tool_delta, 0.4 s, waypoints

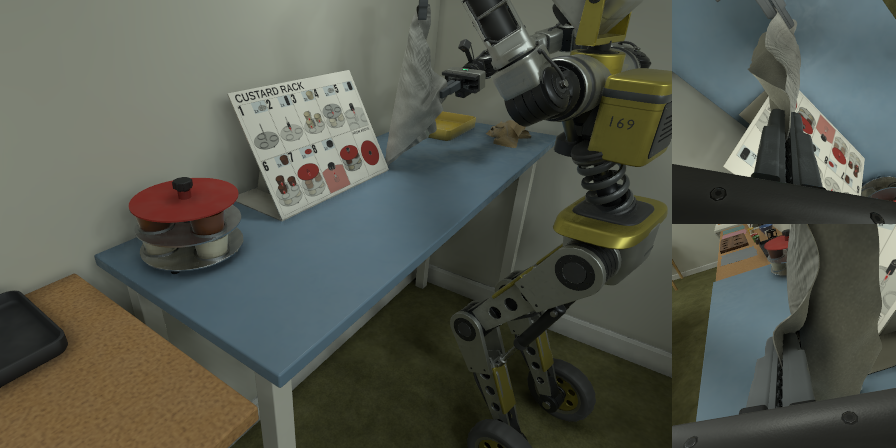R 284 246 1230, -73 24 -63, -65 0 76, 2. L 214 54 1222, 0 100 0, -12 0 -99, 2. Base. Camera 463, 0 46 89, 100 0 0

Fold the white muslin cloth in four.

R509505473506488500498 L500500502500500527499 B500500500
